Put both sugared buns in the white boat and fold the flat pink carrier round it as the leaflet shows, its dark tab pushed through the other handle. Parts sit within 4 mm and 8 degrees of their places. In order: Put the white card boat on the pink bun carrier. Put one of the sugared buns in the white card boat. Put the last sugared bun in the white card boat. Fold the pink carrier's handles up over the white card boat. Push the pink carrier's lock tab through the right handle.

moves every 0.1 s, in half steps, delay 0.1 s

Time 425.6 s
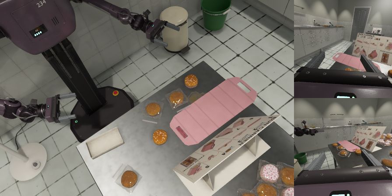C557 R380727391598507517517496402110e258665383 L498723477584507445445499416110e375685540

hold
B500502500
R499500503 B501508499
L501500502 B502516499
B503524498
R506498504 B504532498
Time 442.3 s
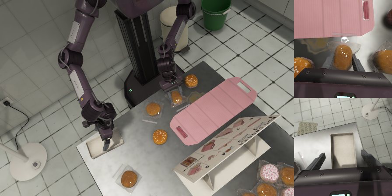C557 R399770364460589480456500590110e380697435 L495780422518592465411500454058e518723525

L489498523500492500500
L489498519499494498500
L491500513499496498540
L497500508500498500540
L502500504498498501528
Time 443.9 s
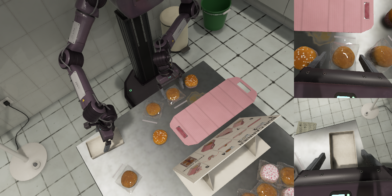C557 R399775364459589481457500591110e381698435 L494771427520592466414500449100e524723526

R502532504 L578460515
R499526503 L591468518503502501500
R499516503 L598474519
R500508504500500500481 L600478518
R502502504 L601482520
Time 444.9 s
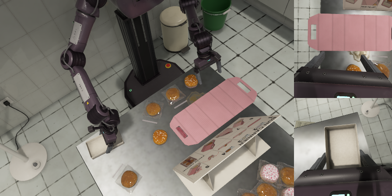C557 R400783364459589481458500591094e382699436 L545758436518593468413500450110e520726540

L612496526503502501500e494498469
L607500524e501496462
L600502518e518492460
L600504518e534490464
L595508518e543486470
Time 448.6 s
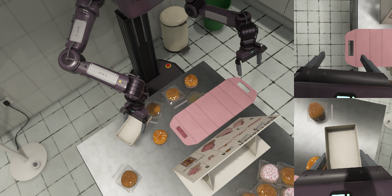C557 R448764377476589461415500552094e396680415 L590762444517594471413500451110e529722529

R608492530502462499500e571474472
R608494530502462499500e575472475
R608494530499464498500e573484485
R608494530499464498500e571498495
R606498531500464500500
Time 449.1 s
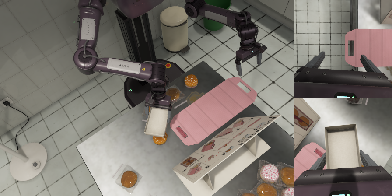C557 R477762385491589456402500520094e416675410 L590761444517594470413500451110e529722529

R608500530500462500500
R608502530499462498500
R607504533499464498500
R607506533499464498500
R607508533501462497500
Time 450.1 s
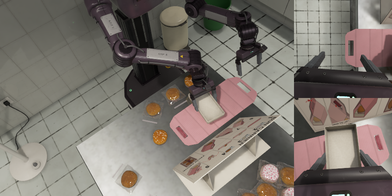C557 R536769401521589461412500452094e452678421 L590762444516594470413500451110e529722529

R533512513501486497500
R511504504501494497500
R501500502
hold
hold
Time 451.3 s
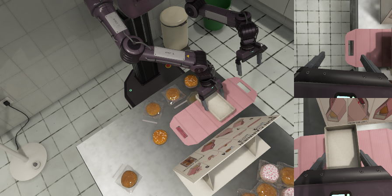C557 R542772403526589463417501444094e455679423 L590762444516594470413500451110e529722529

R498502501
R498508501
R498520501
R497530499498500501500
R496534500
R496530502
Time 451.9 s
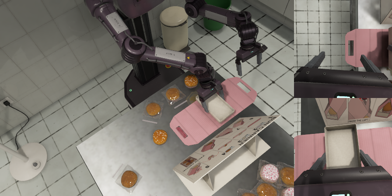C557 R542777403525589462417500444094e457682425 L590762444516594470413500451110e529722529

R498522501500500500500
R496516502
R498508501
R498502501500500500516
hold
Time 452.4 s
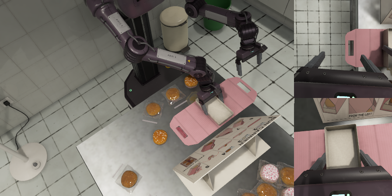C557 R543783403525589462417500444094e458684427 L590762444516594470413500451110e529722529

R496500502
hold
hold
hold
hold
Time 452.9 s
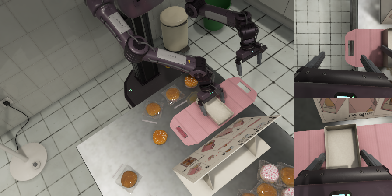C557 R542783403525589462417500444110e458684427 L590762444516594470413500451110e529722529

hold
R498490501 L487496500500502500497
R497478499 L470494501497506499490
R495460498 L441492502497510499500
R488446497500502500490 L414490501497514499500
R469442486 L396488501497518499500
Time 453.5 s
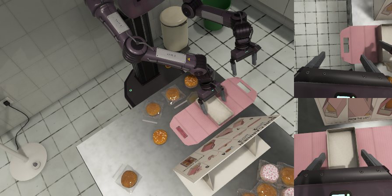C557 R542775403525589462417499444110e455680424 L579760444515593468409499457100e522725531

R450446475500504500500 L390492502497520499500
R427458464500506500500 L388496503496520500500
R412468456500506500500 L388498503496520500500
R403476451500506500500 L388502503497518499500
R403480451500506500500 L390506502496518497500
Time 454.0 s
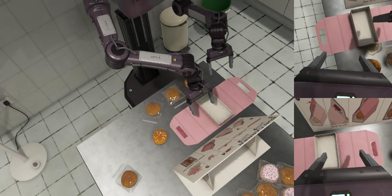C557 R522764392523589461414500448100e436674412 L548759445509592462403500475100e512727543

R403486451500506500500 L392510501495520498500
R403490451500506500500 L393514503496520500500
R403494451500506500500 L400522504496518502500e541492534
R403498451500506500500 L412528502496516500500e546488522
R403502451500506500500 L441522502497512499500e538492510
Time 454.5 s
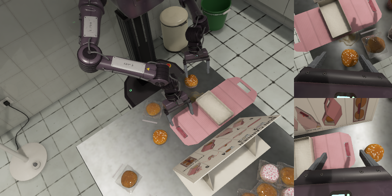C557 R495762378521589459412500453100e411669409 L520764445504591458400500492100e524725555

R404506453500506500500 L468514502498508501500e522496500
R409512455500506500500 L486508502e507498497
R421518460499504498500 L496502502e499500498
R445514473497504499500 Le496502497
R469508486
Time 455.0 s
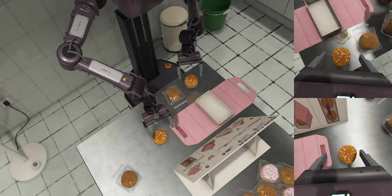C557 R473766366520589458409500458100e395667412 L516767445502590457400500495100e527724555

R488502494
hold
hold
hold
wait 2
R504496505
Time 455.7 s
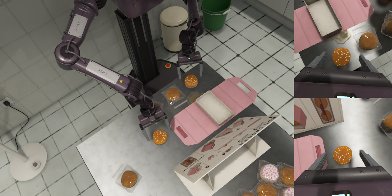C557 R471767365520588458409500458100e394667412 L516767445502590457400500495100e527724555

hold
hold
hold
L502506504
L504514503
L506526504
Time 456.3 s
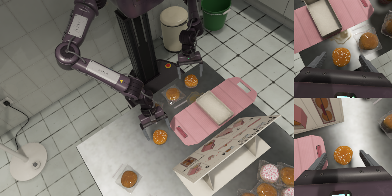C557 R472766366520588458409500458100e394667412 L516768445502590457400500495100e528724556

L506534504
L504538505501500497500
L502536504
L501526502500500500500
L499514503
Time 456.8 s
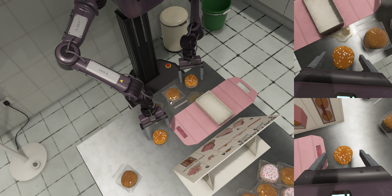C557 R472766366520588458409500458100e394667412 L517777445503591458400501495100e535722555

R499498503
hold
hold
L501498502500500500460
L501498502500500500460
L501500502500500500460
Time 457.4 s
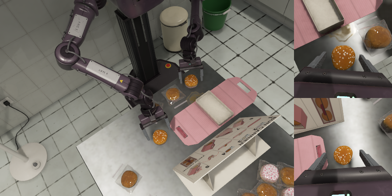C557 R472766366520588458409500458100e394667412 L517778445503591458400501495098e535722555

L499500503498500501460
L498498501498500501471
hold
hold
hold
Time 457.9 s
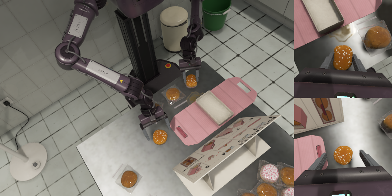C557 R472766366520588458409500458100e394667412 L517778445502590457400500495055e535722555

L501496502e490502498
L501492502e488504499
L501482502
L500470504
L500462504
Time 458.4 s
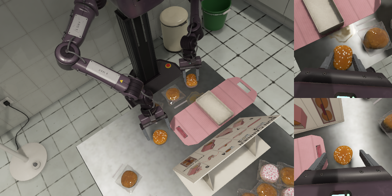C557 R472766366520588458409500458100e394667412 L517774445502590457400500495055e533722556

L499460503
L501466502
L501478502
L501488502
hold
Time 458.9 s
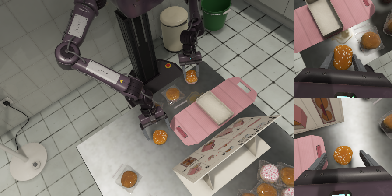C557 R472766366520588458409500458100e394667412 L517767445502590457400500495055e528724556

hold
hold
L505496491500496500500
L512492479500492500500
L528490456500486500500
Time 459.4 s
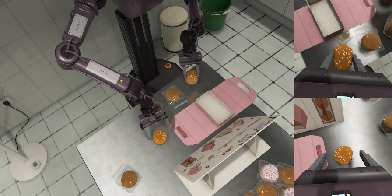C557 R472766366520588458409500458100e394667412 L518766443504591458400500492055e528724553

L542488435500480500500e492504433
L550486420500476500500e497500419
L554486414500474500500
L555488411500472500500
L556492413499472498500
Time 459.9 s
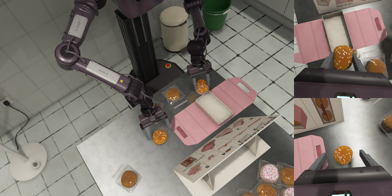C557 R472767366520588458409500458100e394667412 L532764421513591460405500470055e529723531

L556498413497472499500
L555502416497474499500
L550510420498474501500
L547516431500476500500e501456420
L533514453499484498500
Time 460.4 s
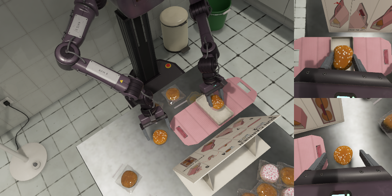C557 R472766365520588458409500458100e394667412 L546766398522591465415500447055e533713508

L517508476497492499500
L509502491497496499500
hold
hold
L500500504
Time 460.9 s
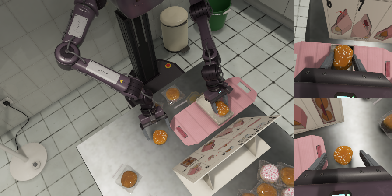C557 R472766366520588458409500458100e394667412 L548768394524591465417500444055e533710504

hold
L500504504
L500510504
L501522506
L499530507
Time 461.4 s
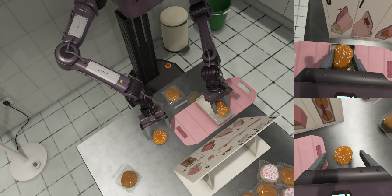C557 R472766366520588458409500458100e394667412 L548771394524590465417500444055e533710504

L499530507
L500524504
L499514503
L499506503500500500533
hold
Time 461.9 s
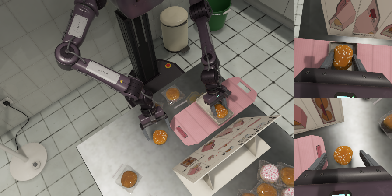C557 R472766366520588458409500458100e394667412 L548777395524591465417500444055e532710503

hold
hold
hold
hold
hold
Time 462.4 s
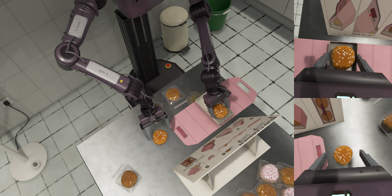C557 R472766366520588458409500458100e394667412 L548777395524591465417500444088e532710503

hold
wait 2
R501504502 L500490504
R501512502 L502480504
R501524502501500502500 L505466506
R501536502 L511450513500500500522
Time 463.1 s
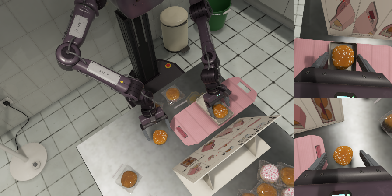C557 R472770365519589458409500458100e395668412 L548773395524590465417500444088e533710505

R504538503 L524446531501500502500
R501534502 L539450548502502504500
R502524504 L554458565e504524545
R500512504500500500460 L562466572503504501500e498524547
R499504503500500500460 L564476578505504502500
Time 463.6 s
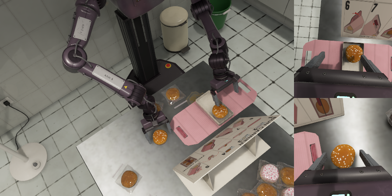C557 R472778365519589458409500458100e399672412 L559760409522591466416500446110e535716516

R499500503500500500460 L566482577505504502500
L566488577504504503500
L567494579504504503500
R501496502500500500469 L566500581504504503500
L564504578504504503500
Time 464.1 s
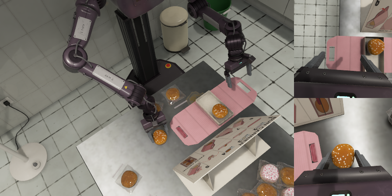C557 R472778365519589458409500458060e399672412 L578758430519593468414500449110e531721526

L560512573504502503500e490506511
L553516563503502501500e494504512
L537514544503502501500
L522508527
L509504514
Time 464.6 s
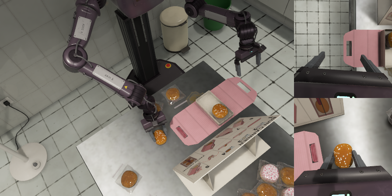C557 R472778365519589458409500458055e399672412 L590761444516594469413499451110e529722529

hold
R499494503
R499488503
R500474500e498484496
R500462500
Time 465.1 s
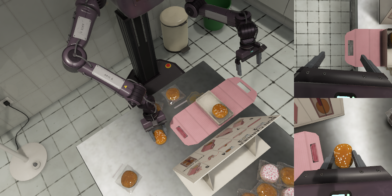C557 R472775365519589458409500458054e398670412 L590761444517594470413500451110e529722529

R499458503
R499460503
R501470502
R498482501
hold
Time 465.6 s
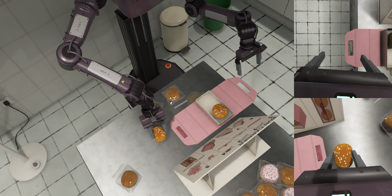C557 R472767365519589458409500458054e395666412 L590761444517594470413499451110e529722529

R501496502
hold
hold
hold
hold
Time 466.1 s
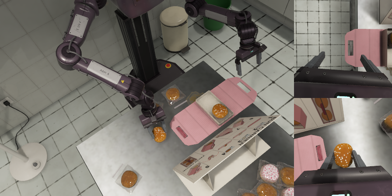C557 R472767365519589458409500458054e395666412 L590761444517594470413500451110e530722529

hold
R508496507
R521494516500498500500
R542490533500496500500
R560488547499496498500
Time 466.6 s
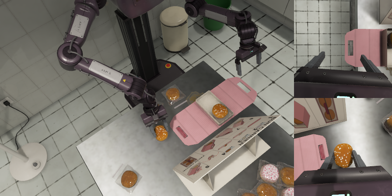C557 R477766369520589459410500457054e398667411 L590761444517594470413500451110e530722529

R575488555499494498500
R579488558500494500500
R582488560500494500500e573508491
R583492562500494500500
R581494558498494501500
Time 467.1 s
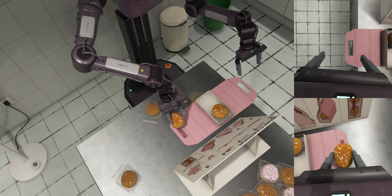C557 R499763384523589460412500452054e414670409 L590761444517594470413499451110e529722529

R580496559500494500500
R580496561500494500500
R582498560500494500500
R580502561500494500500
R578508560500494500500
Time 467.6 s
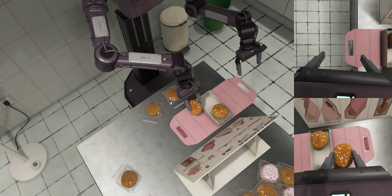C557 R522764401524589461415500447054e435675412 L590761444517594470413499451110e529722529

R575512555499494498500
R565514548499496498500
R543512535500496500500 L498498501
R523508520
R508502507
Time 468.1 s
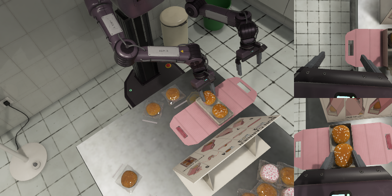C557 R537767412526589462417500444054e449679420 L590762445516594470413499451110e529722529

R501500502499500498500
hold
hold
hold
hold
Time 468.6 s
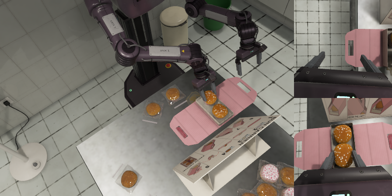C557 R537768412526589462417500444054e450679420 L590761445516594470413499451110e529722529

R496498500
hold
R496498500
hold
hold
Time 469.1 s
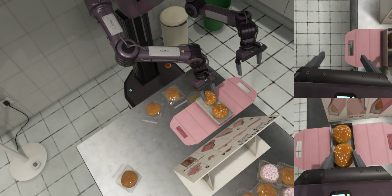C557 R537768412526589462417500444054e449679420 L590761445516594470413499451110e529722529

hold
R498502501
R496510502
R497522504
R497530504
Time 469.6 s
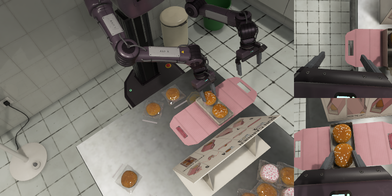C557 R537770412526589462417500444054e450680420 L590761445516594470413499451110e529722529

R496530502
R496524502500502500500
R496514502
R498506501500500500534
R498502501
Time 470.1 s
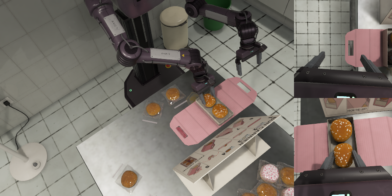C557 R537776412526589462417500444054e451682422 L590761445516594470413499451110e529722529

hold
hold
hold
hold
hold
